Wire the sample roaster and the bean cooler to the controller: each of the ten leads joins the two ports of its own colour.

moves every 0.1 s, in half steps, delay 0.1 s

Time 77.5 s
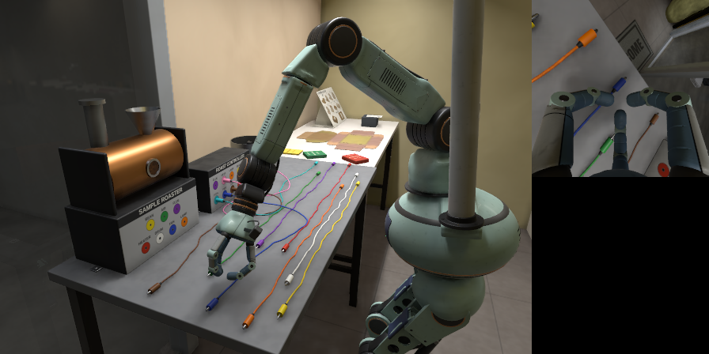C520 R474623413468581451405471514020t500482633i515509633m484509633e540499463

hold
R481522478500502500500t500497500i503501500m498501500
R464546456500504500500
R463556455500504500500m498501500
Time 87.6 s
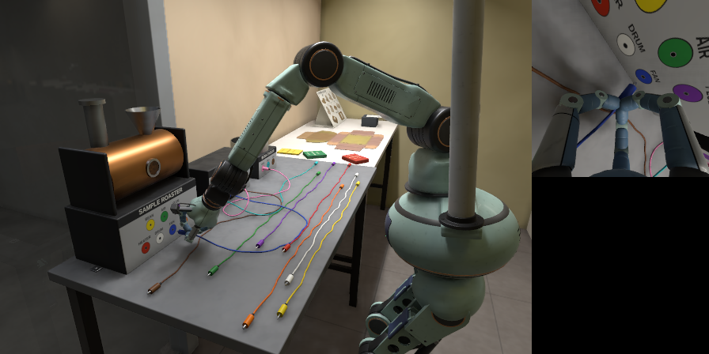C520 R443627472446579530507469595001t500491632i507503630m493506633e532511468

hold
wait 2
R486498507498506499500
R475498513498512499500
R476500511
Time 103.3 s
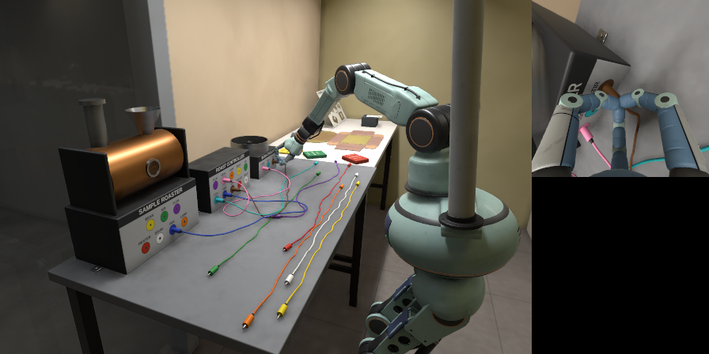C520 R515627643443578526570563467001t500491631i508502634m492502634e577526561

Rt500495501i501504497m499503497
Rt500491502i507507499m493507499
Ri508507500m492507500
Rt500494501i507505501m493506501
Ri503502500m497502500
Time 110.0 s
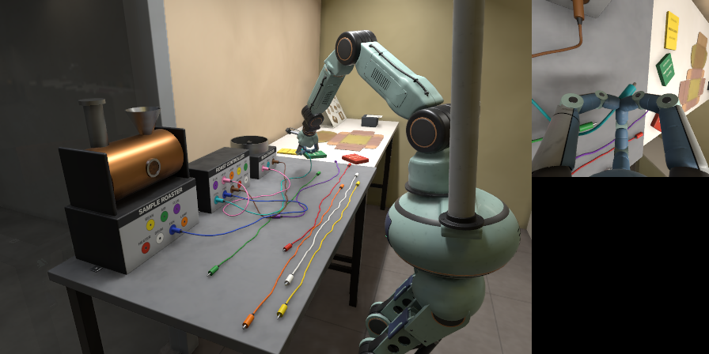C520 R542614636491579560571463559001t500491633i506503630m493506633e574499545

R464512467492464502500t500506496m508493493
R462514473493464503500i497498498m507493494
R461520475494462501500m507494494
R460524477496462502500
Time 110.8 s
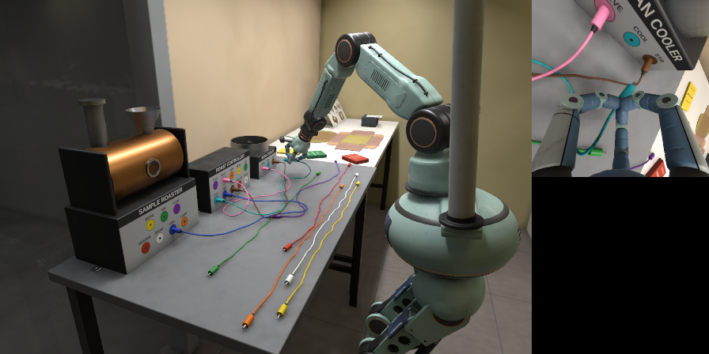C520 R524622626460582542531469590001t500491633i506503630m493506633e573505549

R460528510500466507500
R470522509501470506500
R480514509502478504500i496498497m508493493
R488506507501488503500i497498498m507494494
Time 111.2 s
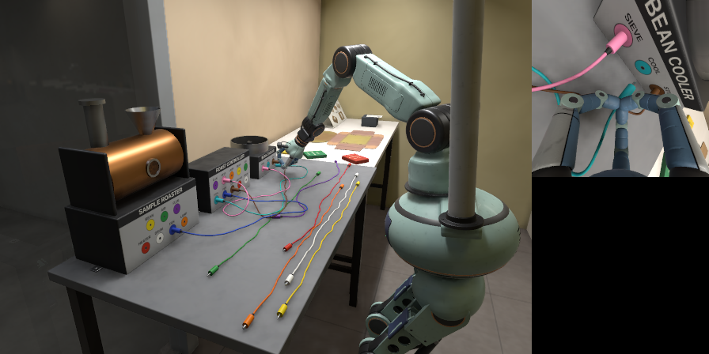C520 R516627627448579531510469595001t500491633i506503630m493506633e573513553

R492502505
hold
R497500501
hold
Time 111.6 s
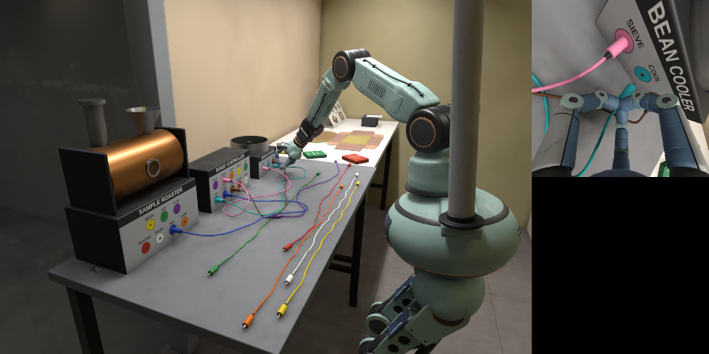C520 R515628628446579529507470595001t500491633i506503630m493506633e573514554

hold
hold
R489498502504506505500
R480496501505512508500
R483498501
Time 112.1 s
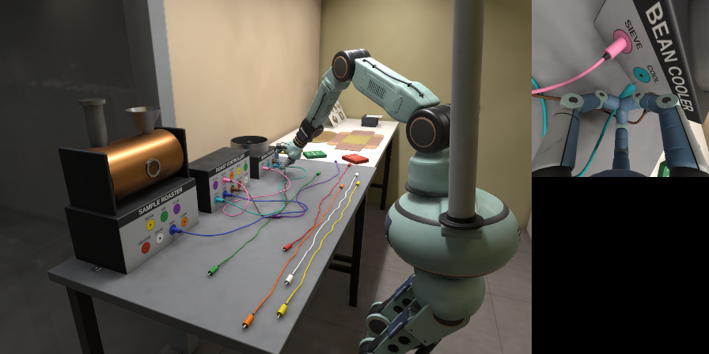C520 R513627628445577532511468594001t500491633i506503630m493506633e572514553

R488498504502504501500
R490500505
R488500504
R484500506
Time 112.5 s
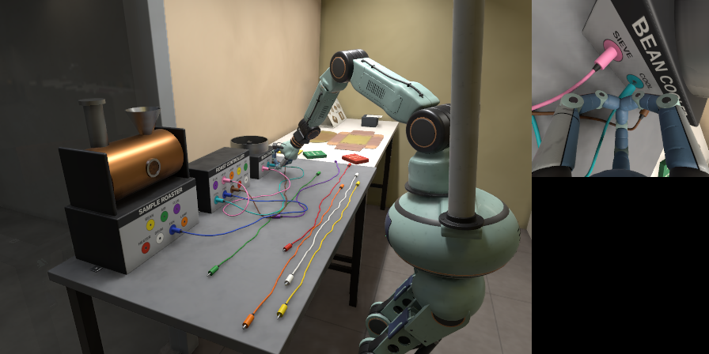C520 R510627629445576534514468594001t500491633i506503630m493506633e570515553

R479500510i496498497m508493493
R478500512t500507496i495497497m509493493
R476500511t500508495m510492492
R479500510i495497496
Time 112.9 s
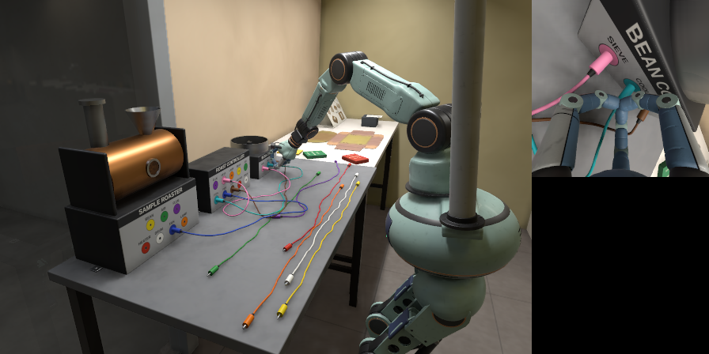C520 R508627630445576534514468594001t500491633i506503630m493506633e570517553

hold
R488498504i495498497
R497498501
R501500498
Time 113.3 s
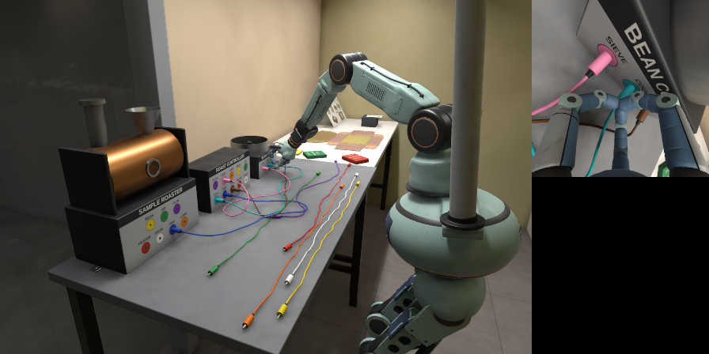C520 R508627630445576534514468594001t500490632i506502629m493505633e570516553

R502500497
hold
Rt500507496i496498497m508493493
Rt500506496i497498498m507494494
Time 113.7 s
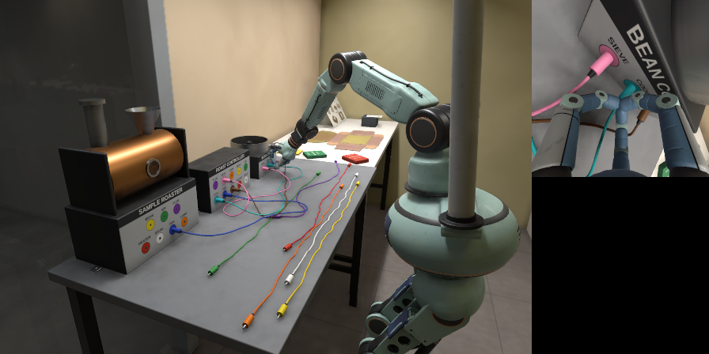C520 R508627629445576534514468594001t500491633i506503630m493506633e570516553

hold
Ri497498498
Rt500502498i500500499m503496496
Rt500496499i505503501m497500498
Rt500491500i509505502m492502499
Rt500491500m491503500
Ri506504502
Rt500498500
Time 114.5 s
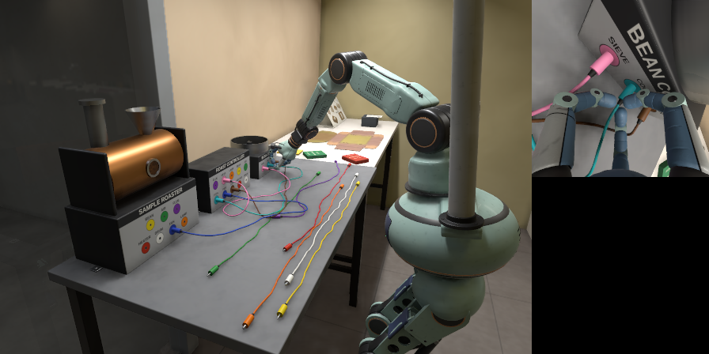C520 R509627629445576534514468594017t500483632i514508632m486508632e570516553

Rm499500500
hold
R502498501
R504496498
R514482490500498500500
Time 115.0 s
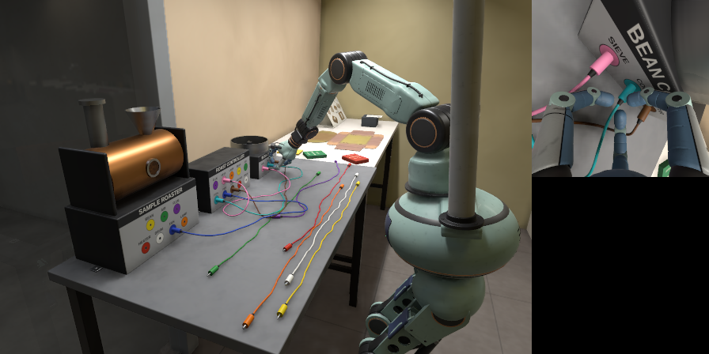C520 R509627629445576534514468594021t500482633i516509633m484509633e570516553

R524466477500496500500
R533450457500490500500
R532444435498484499500
R524450415498480499500
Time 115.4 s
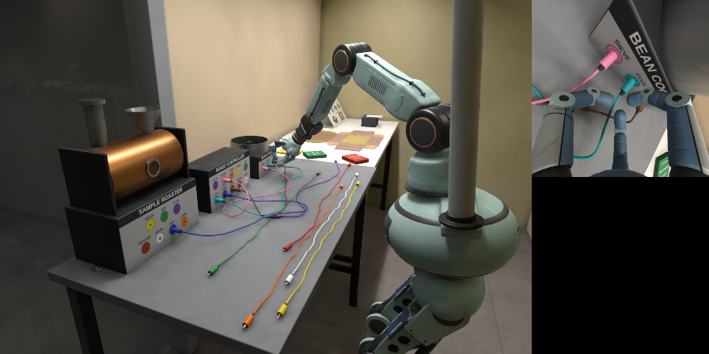C520 R513620624444576533511467594021t500482633i516509633m484509633e573507550

R515464403499478497500
R507476397499478497500
R501482391498478499500
R497486391498478499500
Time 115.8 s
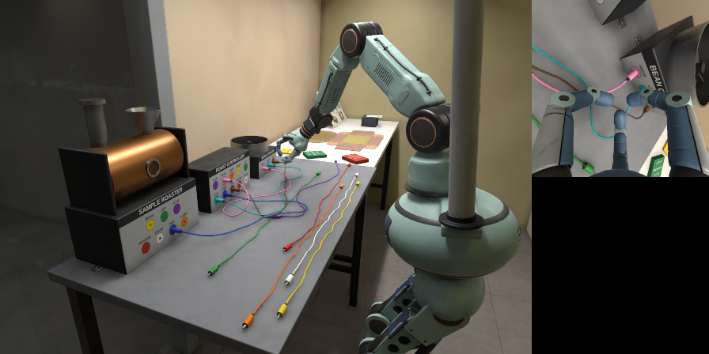C520 R517611602440577523495467594021t500482633i516509633m484509633e576491539

R497490391498478499500
R493494389498476499500
R492496390499476497500
R492498390499478497500
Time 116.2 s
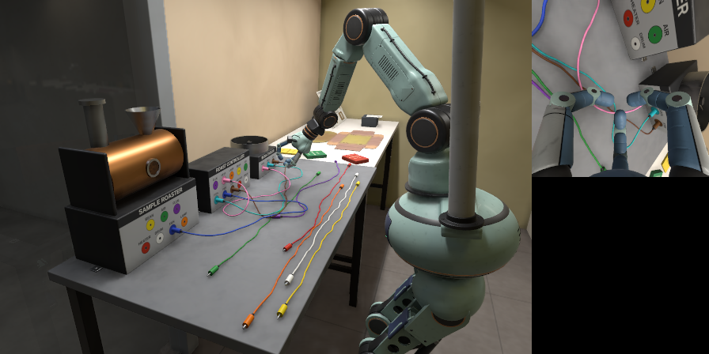C520 R517609581438577515481467593021t500482633i516509633m484509633e576485532

R491498392498478499500
R489500391498478499500
R488500393498478499500
R488502393498478499500
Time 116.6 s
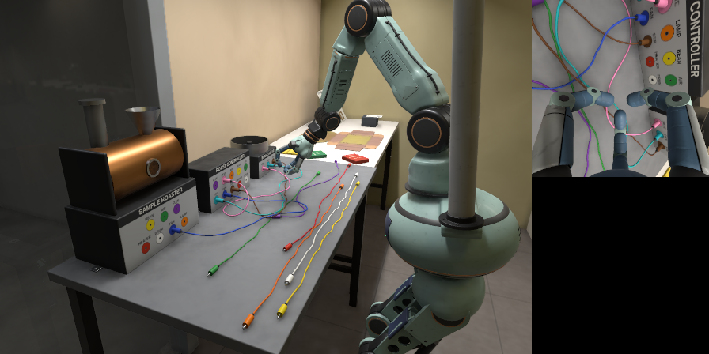C520 R515608555437578504465467588021t500482633i516509633m484509633e574479521

R490502394500478500500
R490504394500476500500
R489504395498478499500
R487504394498478499500
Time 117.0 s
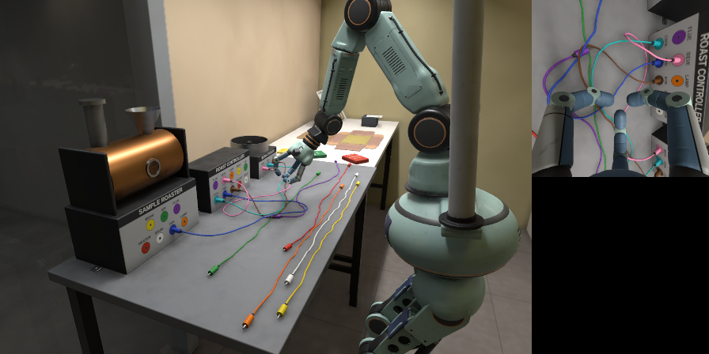C520 R512608531438578494451467580021t500482633i516509633m484509633e571477513

R488504393499478497500
R488504393499478497500
R488504393498478499500
R485506393500478500500
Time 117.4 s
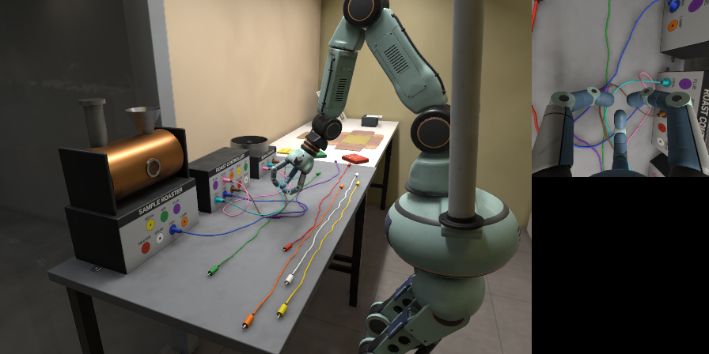C520 R510609511441579486440468573021t500482633i516509633m484509633e569476506

R485506393500478500500
R487508394498478499500
R487508394498478499500
R486508396498478499500
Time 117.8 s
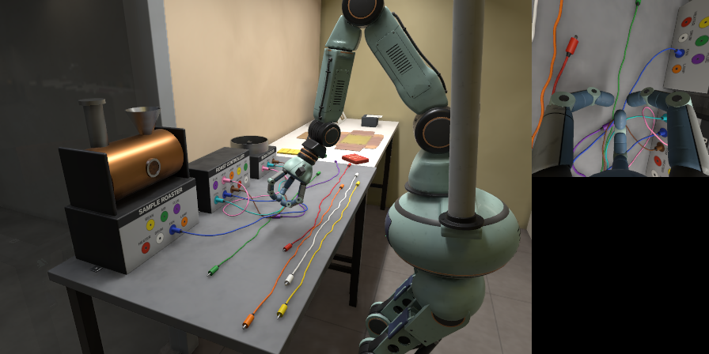C520 R507611484445580475427468561021t500482633i516509633m484509633e563476494

R485508393498478499500
R486508396500478500500
R484508395500478500500
R486510396498478499500
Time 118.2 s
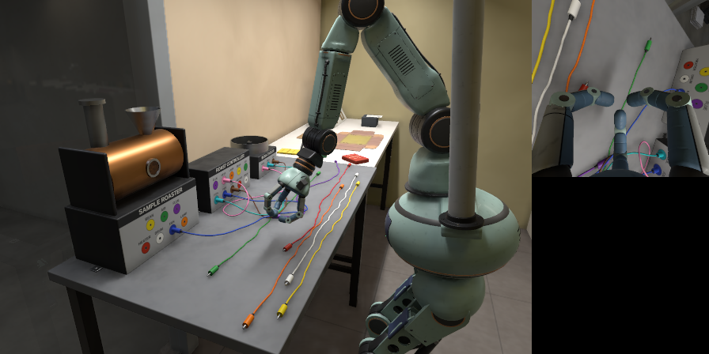C520 R505613461450580467418469548021t500482633i516509633m484509633e558478484

R484510395498478499500
R484510395498478499500
R484512395498478499500
R483514397500478500500
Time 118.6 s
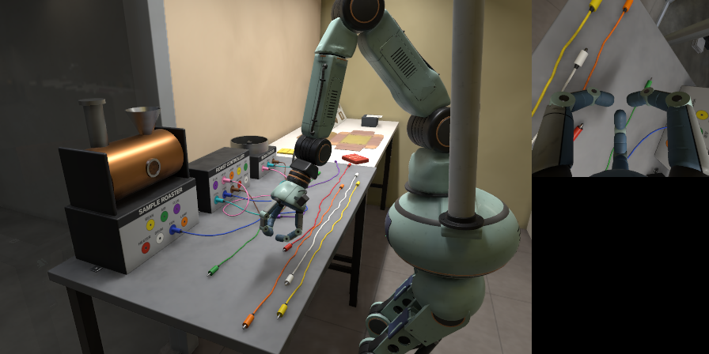C520 R502615438457580459411470534021t500482633i516509633m484509633e554482473

R482516395500478500500
R482518398498480499500
R483520404498480499500
R486522422500484500500
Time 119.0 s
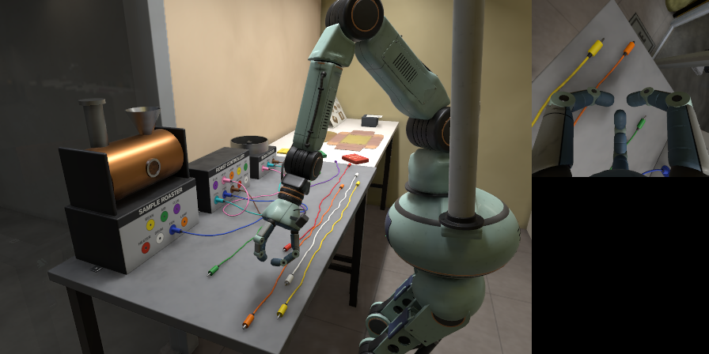C520 R499619415464581453407470520021t500482633i516509633m484509633e550488461

R490524446500488500500
R492516471500492500500
R496508488
hold
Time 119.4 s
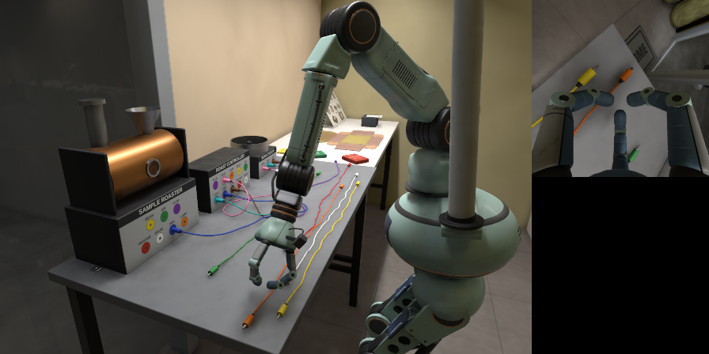C520 R497623405468581451405470513021t500482633i516509633m484509633e547492457

hold
hold
R486520477
R473542454498498499500
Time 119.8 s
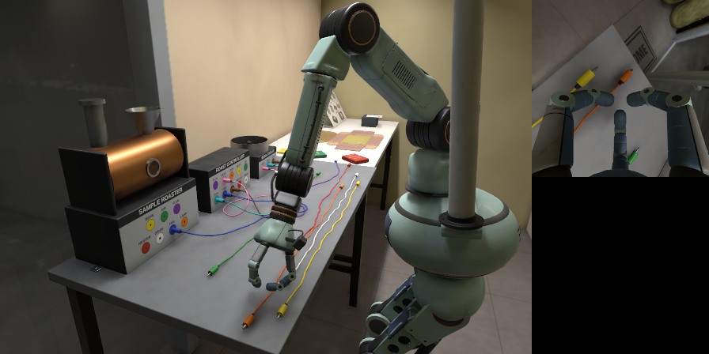C520 R496624402468581451405470512021t500482633i516509633m484509633e546494455

R473550454
R482546469
R491532485
R497522493t500505500i496497500m504498500
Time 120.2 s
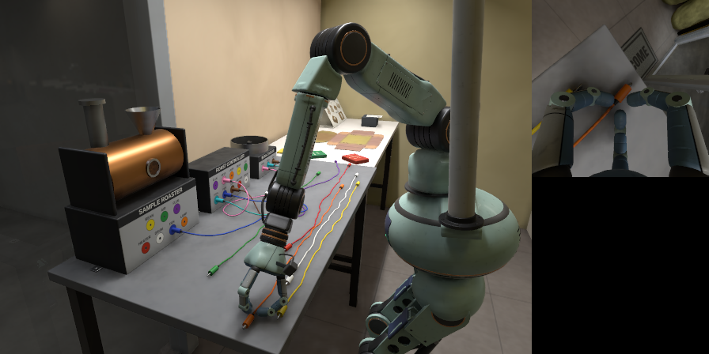C520 R492634395469581450405471512020t500482632i516509633m484509633e541504449

R498512499
R500510500t500504501i496497500m504498500
Rt500504501i499500500m503497501
R500510500t500499500m504497500
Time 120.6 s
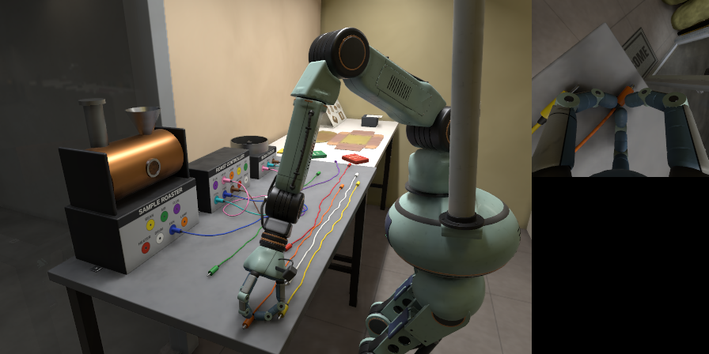C520 R492635395469581450405471512012t500487633i513508633m488508633e541505449

Ri500499500m504497500
Rt500502499i498498499m501498499
Rt500505499i494497497m503497497
hold
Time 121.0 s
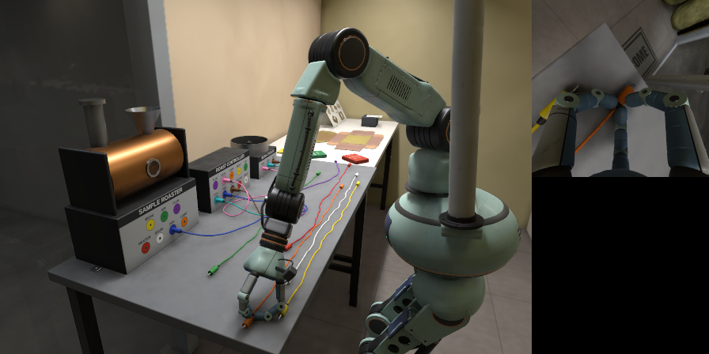C520 R492635395469581450405471512010t500487632i514508632m491506633e541505449

Rt500504498i495497498m503497497
R497506501
R494490501501500503500
R488466507500504504500
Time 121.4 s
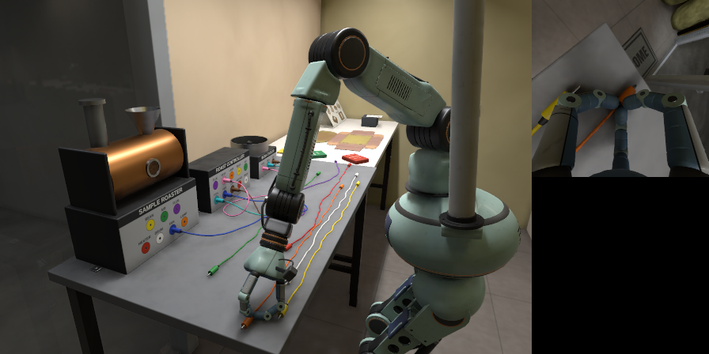C520 R491634395469581450405470512006t500490632i510506630m491506632e541505449

R474444519496514507500t500503498m504497497
R458432532492526509500t500504498i497499499m505496497
R445438545492534509500i497499499m505496496
R440450556493538507500t500504498i498499499m505496496
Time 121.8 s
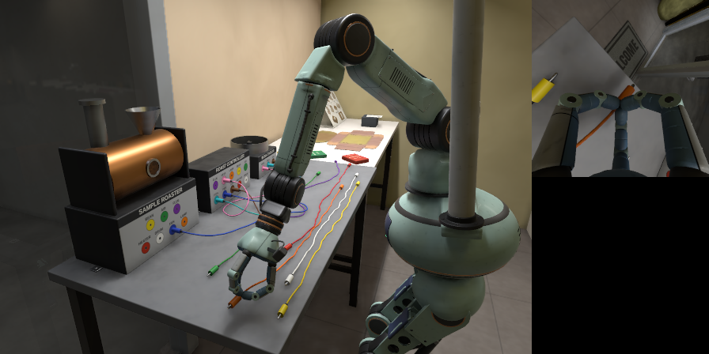C520 R482622401456576453411466529003t500490632i507504629m492506632e545496454

R442460568493538507500t500504498m506495496
R448468574494538506500t500505497i498498499m507495495
R455476578498538503500i498499500m506495496
R459482583499540502500t500505497i497498499m507494495
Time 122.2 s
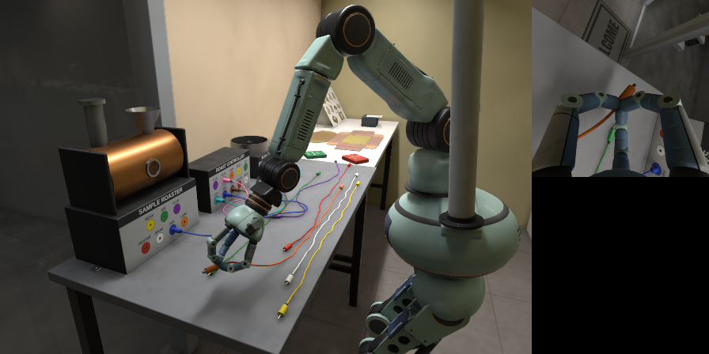C520 R470614417441573465424465554002t500491632i506504629m492506632e546493460

R465488587499540502500t500506496i497498498m508494494
R473494590499538502500t500507496i496497497m509493493
R480498590500538500500
R484500592502540497500
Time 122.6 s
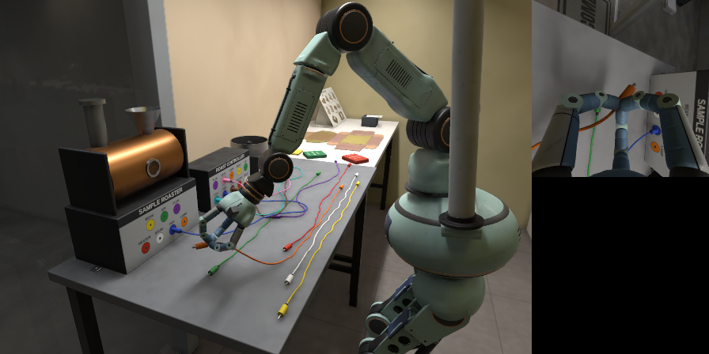C520 R464612435434572480440465572001t500491632i506503629m493506633e546491465

R487504591502540497500i495497497
R489508591502540497500
R491514592502540494500
R490518589502538494500
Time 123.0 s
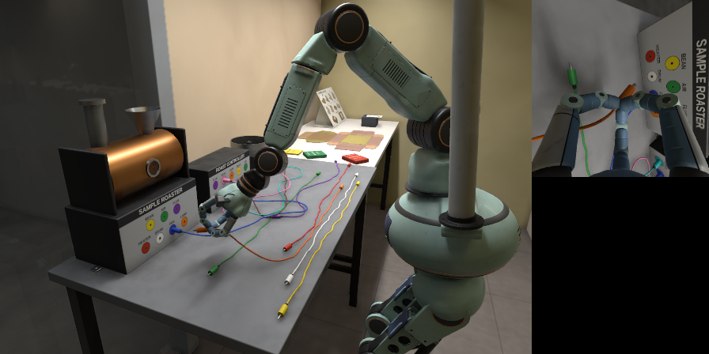C520 R461614458433575503465466587001t500491632i506503630m493506633e545492470

R487524587502538494500
R482530584502538494500
R472536577499538494500
R465542570496538495500
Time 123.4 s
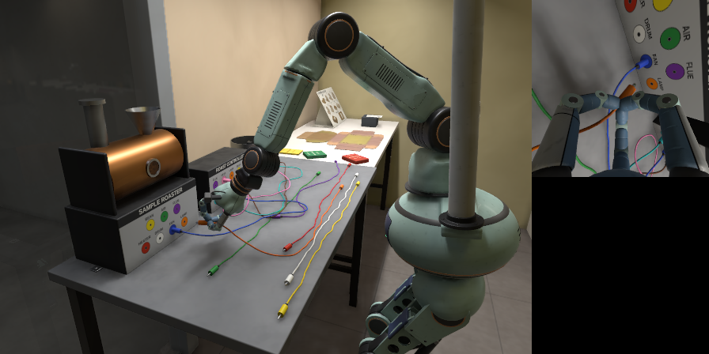C520 R457621477440578521489467594001t500491632i506503630m493506633e540498474

R463538550497532498500
R465528532497524501500
R475516517497514501500
R486504507t500505497i498499499m507494495
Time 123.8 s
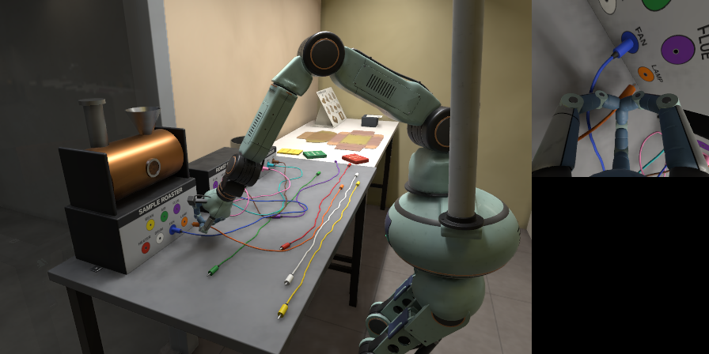C520 R450627485446579529506469595001t500491632i506503630m493506633e534506476

hold
R497498501
Rt500506496
hold
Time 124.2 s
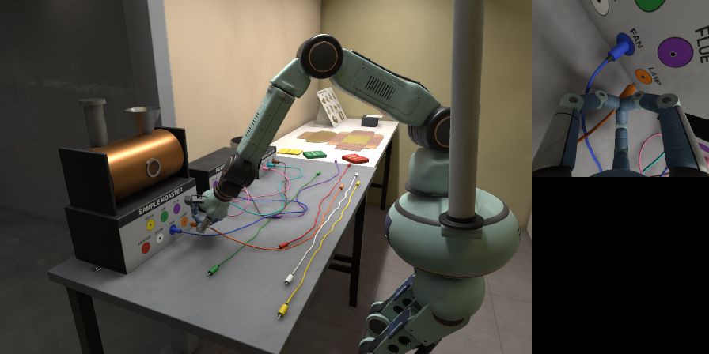C520 R449627485446579529507469595001t500491633i506503630m493506633e534507476

hold
R488500507505502508500
R475500513506506513500
R475500510505504510500
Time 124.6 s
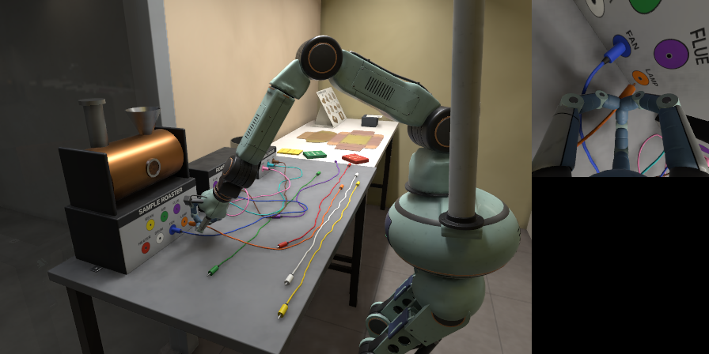C520 R446627487443576532510468594001t500491633i506504630m493507633e533508475

R483500508
R484500506
R479498510i496498498m508493494
R478500512t500507496i496498497m509493493
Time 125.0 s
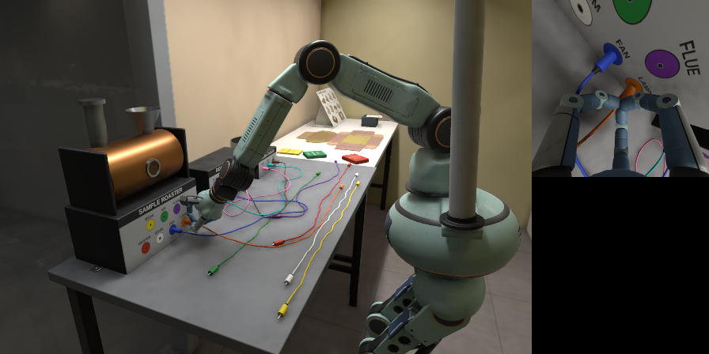C520 R444627487442574533511467594001t500491633i506503630m492506633e532510476

R477502514t500508495i495497497m510493492
R478504512
hold
R491502506
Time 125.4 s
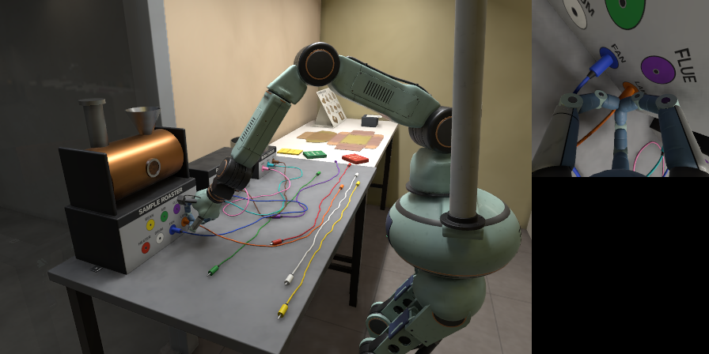C520 R442627488442574533510467594002t500491632i505503629m490506633e532511476

R501502503
R504502500
R506502499
hold
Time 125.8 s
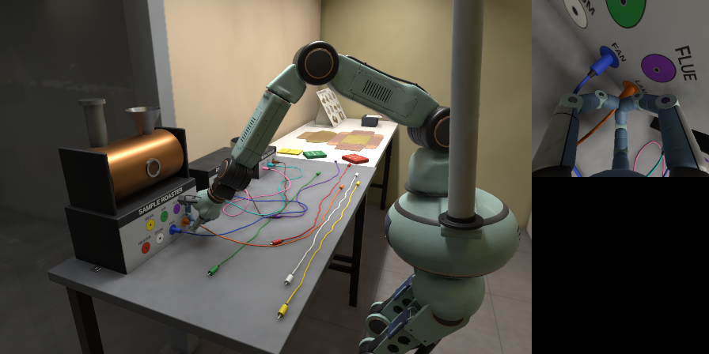C520 R443627488441574533511467594001t500491633i505503630m492506634e532510476

Rt500507496i497498497m509493493
Rt500506496i498499498m507494494
hold
Rm507494494
R503500499t500502497i500500499m504496495
Rt500496499i506503501m497500498
Rt500491500i509505502m492502499
Rt500491501i508505503m491503500
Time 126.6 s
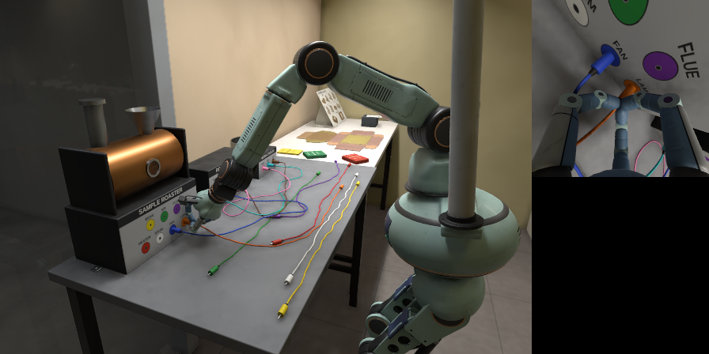C520 R443627488442574533511467594005t500489632i509505630m492506632e532510476

hold
Rt500498500
Rm499500500
hold
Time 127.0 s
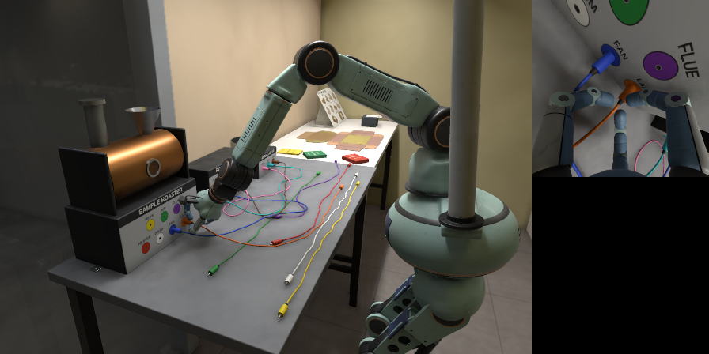C520 R443627488442574533511467594020t500482633i515509633m484509632e532510476

hold
R503496499
R513484494498498499500
R525468487500496500500
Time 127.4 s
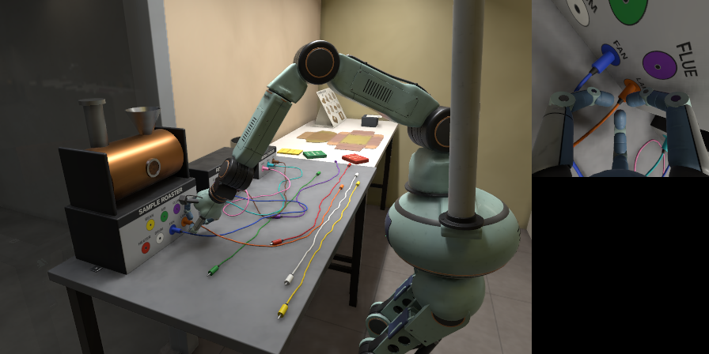C520 R445626487442574533510467594020t500482633i515509633m484509632e533508476

R544446483503490499500
R565436485503484499500
R583440496503482499500
R593452510505484496500
